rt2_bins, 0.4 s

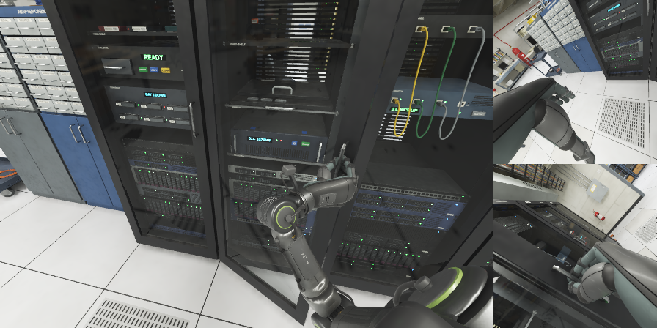R 431 -539 1016, 57 -82 9, -82 -57 4, 0, tips 18 49 146, 25 64 149, 5 59 146, -15 58 143, -33 66 130. L 443 407 1182, 0 0 -100, -100 0 0, 114, tips 18 13 147, 25 -124 148, 5 -124 149, -15 -125 145, -33 -123 122. Camera 129 -47 1331, 72 -45 -53, -53 -85 0

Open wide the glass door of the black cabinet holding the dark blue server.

0 127 132 128 127 128 127 193 128 115 129 128 141 128 128 141 130 128 143 129 128 138 128 128 128 128 128 128 128 0 128 128 128 128 128 128 128 128 128 128 128 128 128 128 128
